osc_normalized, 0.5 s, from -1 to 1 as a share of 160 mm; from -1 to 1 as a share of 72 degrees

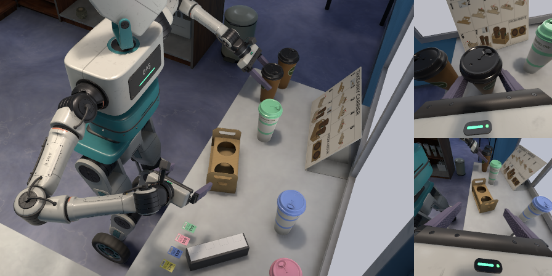R 411 -208 249, 8 81 -58, 99 -10 0, 128. L 471 482 122, 82 -2 -57, -3 -100 0, 81. Base. Camera 722 -887 1334, -23 60 -77, 91 42 5

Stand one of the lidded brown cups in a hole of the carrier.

[0.000, 0.000, 0.000, 0.000, 0.000, 0.000, -1.00, -0.004, -0.016, 0.139, -0.008, -0.004, -0.018, -0.19, 0.000, 0.000, 0.000]
